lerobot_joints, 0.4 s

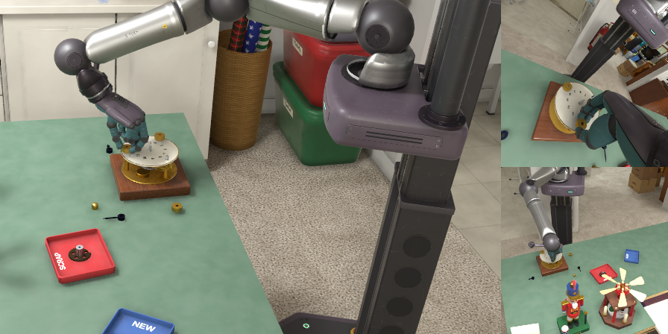R joints 19 94 68 47 117 -105 25, 576 13 97, 0 0 -100, -100 -2 0, 14, tips 16 32 124, 24 60 125, 6 61 126, -11 43 55, -22 42 51. Torso joints 850. Base. Camera 259 1417 977, 2 -84 -54, -99 -9 11
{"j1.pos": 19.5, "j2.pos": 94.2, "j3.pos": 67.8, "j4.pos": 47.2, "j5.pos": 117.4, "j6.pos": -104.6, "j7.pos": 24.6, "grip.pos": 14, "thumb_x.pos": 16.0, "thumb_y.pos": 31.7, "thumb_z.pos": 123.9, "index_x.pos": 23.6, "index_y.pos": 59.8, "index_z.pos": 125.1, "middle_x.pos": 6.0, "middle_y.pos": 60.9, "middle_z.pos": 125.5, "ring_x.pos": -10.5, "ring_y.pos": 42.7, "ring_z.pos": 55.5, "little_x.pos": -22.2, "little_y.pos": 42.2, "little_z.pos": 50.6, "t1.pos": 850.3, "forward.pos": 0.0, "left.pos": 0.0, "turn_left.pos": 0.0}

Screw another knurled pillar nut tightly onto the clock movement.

{"j1.pos": 36.8, "j2.pos": 95.5, "j3.pos": 73.6, "j4.pos": 60.2, "j5.pos": 130.1, "j6.pos": -81.6, "j7.pos": 72.9, "grip.pos": 0, "thumb_x.pos": 13.9, "thumb_y.pos": 43.7, "thumb_z.pos": 119.9, "index_x.pos": 22.6, "index_y.pos": 53.4, "index_z.pos": 123.1, "middle_x.pos": 6.0, "middle_y.pos": 53.0, "middle_z.pos": 121.5, "ring_x.pos": -10.8, "ring_y.pos": 42.9, "ring_z.pos": 55.2, "little_x.pos": -21.8, "little_y.pos": 42.2, "little_z.pos": 50.6, "t1.pos": 846.1, "forward.pos": 0.1, "left.pos": 0.1, "turn_left.pos": 0.0}
